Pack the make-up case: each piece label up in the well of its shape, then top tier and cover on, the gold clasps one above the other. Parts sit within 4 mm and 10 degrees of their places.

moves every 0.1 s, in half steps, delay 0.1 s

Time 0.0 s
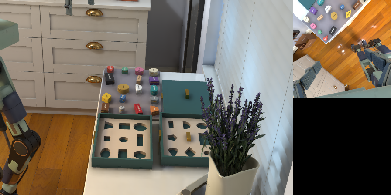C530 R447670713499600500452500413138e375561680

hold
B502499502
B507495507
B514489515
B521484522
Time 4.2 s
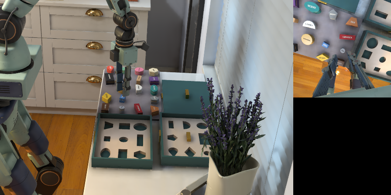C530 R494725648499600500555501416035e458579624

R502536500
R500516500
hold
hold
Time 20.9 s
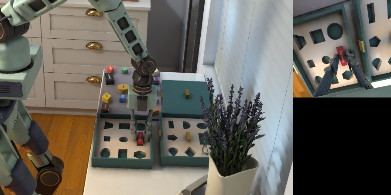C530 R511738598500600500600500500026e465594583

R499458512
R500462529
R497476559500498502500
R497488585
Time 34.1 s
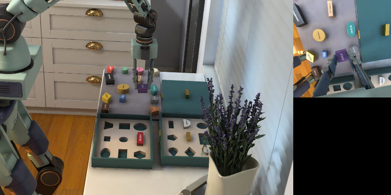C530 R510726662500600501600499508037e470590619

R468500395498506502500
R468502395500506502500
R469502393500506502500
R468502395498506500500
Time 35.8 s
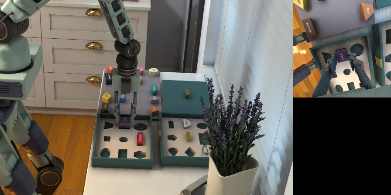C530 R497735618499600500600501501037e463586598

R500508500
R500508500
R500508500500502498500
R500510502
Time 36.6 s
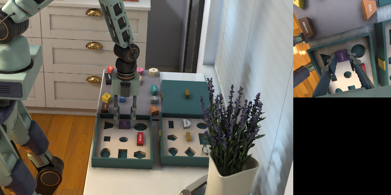C530 R497738619500600500600500500037e466588600

hold
R500502500
hold
R500502500500500500510
R500502500500500500507
hold
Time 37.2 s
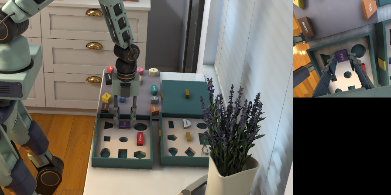C530 R497739618500600501600500500044e466588600

hold
R500496500
R500480500
R500464502500500500490
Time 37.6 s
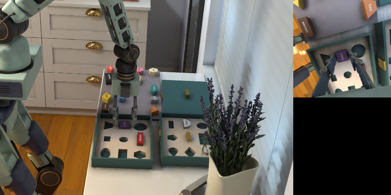C530 R497737619500600501600500500044e465587599

R498460516
R496466536500504502500
R495480569500508502500
R494490593500510500500
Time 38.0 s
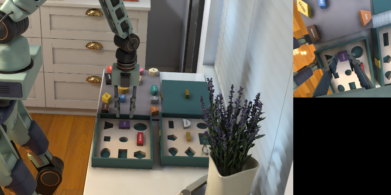C530 R496730626500600500600500497034e461583603

R490496608500514500500
R490500608500514500500
R492500609500514500500
R493500607502514500500
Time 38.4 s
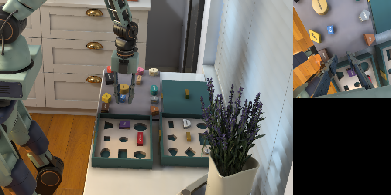C530 R495729650500600499599500487034e463583620

R491504594502512500500
R493508576502508500500
R495512550
R498516526500502500500
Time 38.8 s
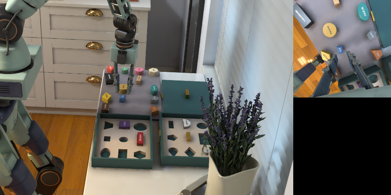C530 R493731667500600500598500480034e464586631

R500512510
hold
hold
hold
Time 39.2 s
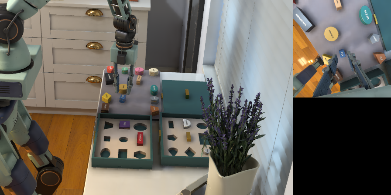C530 R493732668500600500598500480034e465587633

R500510500
R500520500502502500500
R500528500
R502530500
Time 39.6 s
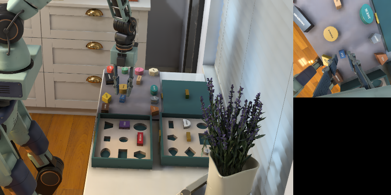C530 R493735668500600500598501479034e466589633

R500520500
R500510500
hold
hold
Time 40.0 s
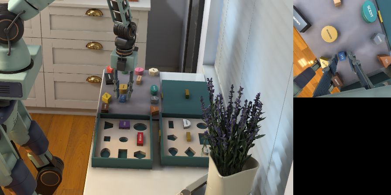C530 R493739668500600501598501479034e468592635

hold
R500500500500500500480
hold
hold
hold
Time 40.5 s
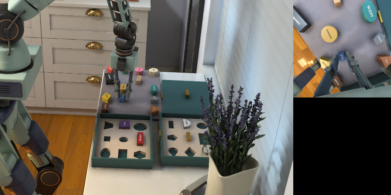C530 R493739668499600501598501479020e468592635

hold
hold
R500488500
R500468500
R498452491
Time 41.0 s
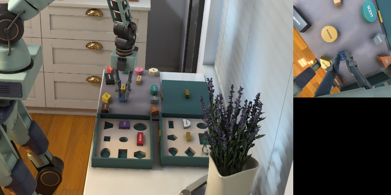C530 R493738668500600501598501479019e468591635

R497444479500498500500
R492454451500496500500
R489472420500494500500
R486488397500492500500
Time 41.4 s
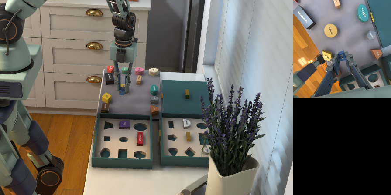C530 R492727660500600501598500481019e460581624

R485496392500490502500
R482500389498490502500e485486431
R484500390498490500500
R484502388498490500500
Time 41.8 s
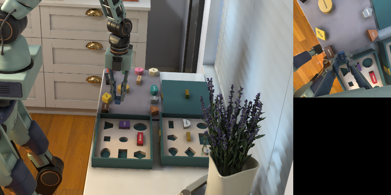C530 R488726637500600501599500488019e456578609

R484500390498490500500
R482502387498490502500
R484502390498490502500
R485512402498492500500
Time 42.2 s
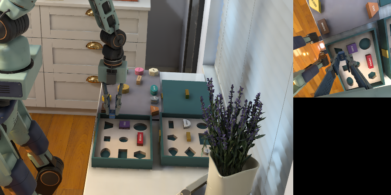C530 R485726613500600501600500496019e451576594

R489526420498494500500
R493534447
R497532475500498500500
R497522493
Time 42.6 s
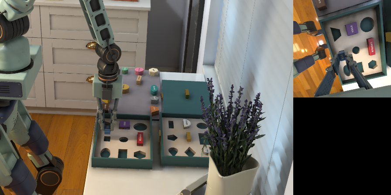C530 R482732598500600501600500500019e453580587

hold
R502502500498500500500
R500500500
hold
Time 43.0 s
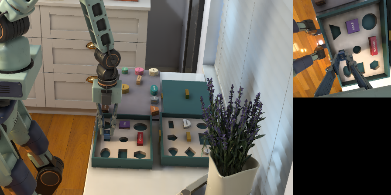C530 R482734598500600500600500500019e454581588

R500502500
R502506502
R502508502
R500508500
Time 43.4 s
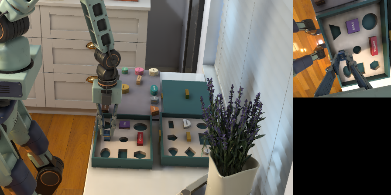C530 R482735598500600500600500500019e455582589

R500508500
R500508500
R500510500
R500510500
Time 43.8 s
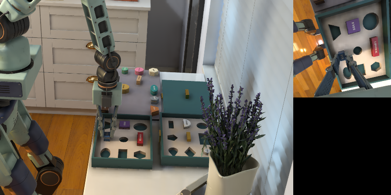C530 R482737598500600500600500500019e457583589

R500508500
R500508500
R500506500
hold
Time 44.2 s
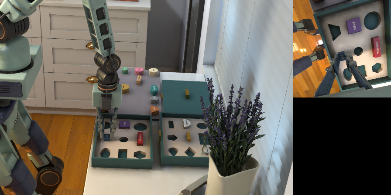C530 R482738598500600500600500500019e458584590

hold
R500502500500500500510
R500502500500500500507
hold
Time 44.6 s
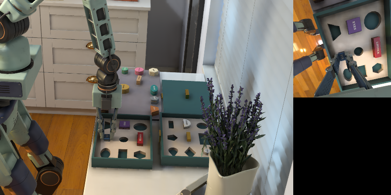C530 R482739598500600500600500500025e459584590

hold
R500490500
R500470500
R500460508500500500516
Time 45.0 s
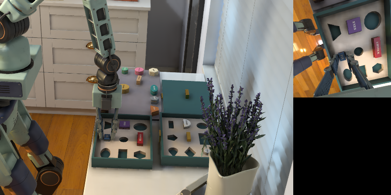C530 R482737598500600500600500500027e456582589

R497460524
R495472552
R492484582
R489494604
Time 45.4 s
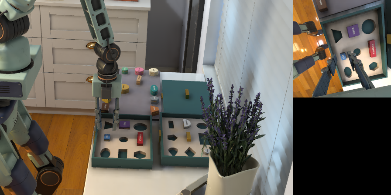C530 R482730606500600500600500500043e453577596

R488498610
R488500610
R488502610
R489504604
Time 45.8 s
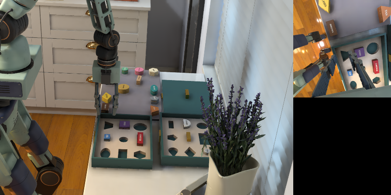C530 R479729629500600499600500500043e456577614

R491506588
R492510564
R493514539
R498512518
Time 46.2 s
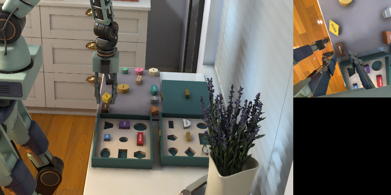C530 R477731646500600499600500500043e458579625

R501506504
R502502500502498500500
hold
R500500500
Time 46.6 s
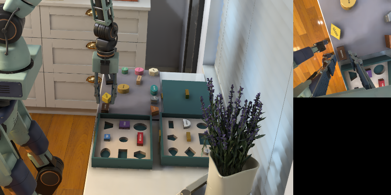C530 R477732647500600500600500501043e459579625

R498506500
R498516502500502500500
R500524502
R500528502
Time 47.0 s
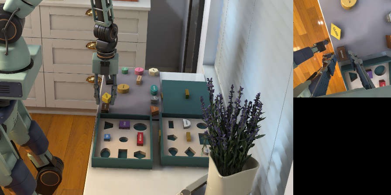C530 R477735648500600500600500500043e460581628

R500526500
R500514500
R500506500
hold
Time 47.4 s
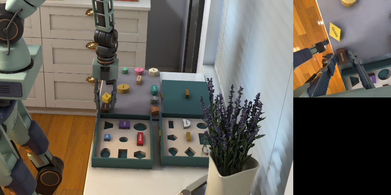C530 R477739648500600500600500500043e463584631

hold
R500498500500500500480
hold
R500500500
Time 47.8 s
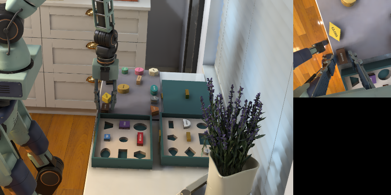C530 R477739648500600500600500500039e462584631

hold
hold
hold
R500498500
R500482500
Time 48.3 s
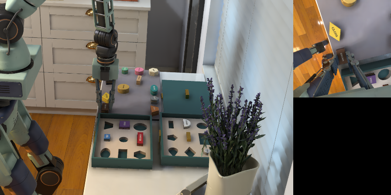C530 R477739648500600500600500500027e462584631

R500464498
R502450490
R505448477
R515460450
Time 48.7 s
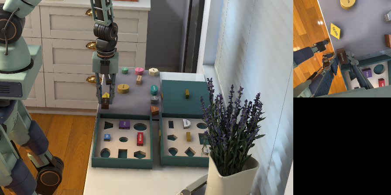C530 R478731646500600500600500500027e458579625

R523476423
R527490408
R528496402
R529500400
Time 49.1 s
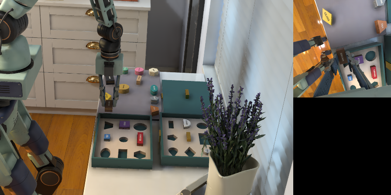C530 R482726630499600501600501500027e454576610

R529500398
R529500398
R528500402
R528500402
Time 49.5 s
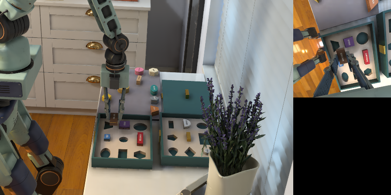C530 R489726606499600501600501500027e451578590

R529500400
R528502402e485520439
R527508408e490524444
R520520427e502528455
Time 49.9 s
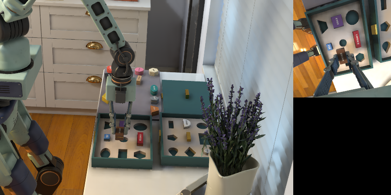C530 R495727584499600501600501500027e448583576

R514532448e511530468
R508532473
R502526490
R500514498
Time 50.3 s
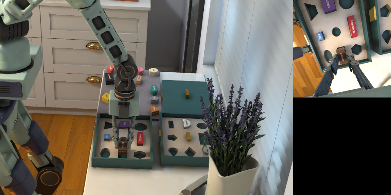C530 R497733577499600501600501500027e451589571

hold
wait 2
R500500502
R500504502
R500508500
